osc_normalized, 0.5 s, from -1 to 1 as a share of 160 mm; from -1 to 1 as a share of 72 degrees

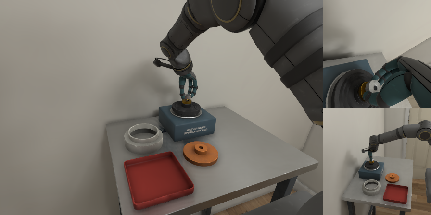R 595 -49 137, 0 1 -100, 43 -90 -1, 23, tips 15 21 104, 17 56 104, 3 57 104. Base. Camera 25 270 374, 85 -33 -41, -35 -94 2

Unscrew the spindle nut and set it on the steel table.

[-0.006, 0.000, -0.007, -0.002, 0.003, 0.750, 0.82, -0.005, 0.006, 0.002, 0.000, 0.000, 0.000, 0.000, 0.000, 0.000, 0.000, 0.000, 0.000]
